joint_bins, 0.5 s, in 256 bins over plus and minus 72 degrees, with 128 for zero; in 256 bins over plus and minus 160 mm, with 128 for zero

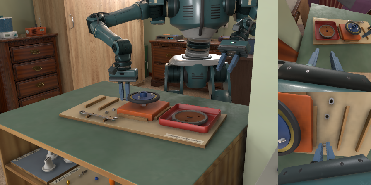R joints 64 63 -83 98 -104 75 43, 438 -338 40, 0 1 -100, -11 -99 -1, 12. L joints 48 43 -64 128 37 -66 -143, 445 57 158, 55 -45 -70, -64 -77 -1, 36. Torso joints 399. Base. Camera 1516 -157 396, -95 -11 -30, -10 99 -4

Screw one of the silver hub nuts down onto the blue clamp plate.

145 121 129 127 137 143 76 16 128 128 128 128 128 128 128 83 129 128 128 128
